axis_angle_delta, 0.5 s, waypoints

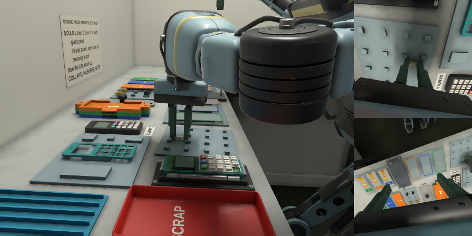R 409 -139 321, 0 0 -100, 0 100 0, 110. L 479 189 22, 0 0 -100, 100 -8 0, 21. Base. Camera 399 785 250, 14 -94 -31, -99 -15 2

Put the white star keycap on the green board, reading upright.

left position: 0.0 0.0 -0.1; gripper: 1.0
base: 0.0 0.0 0.0
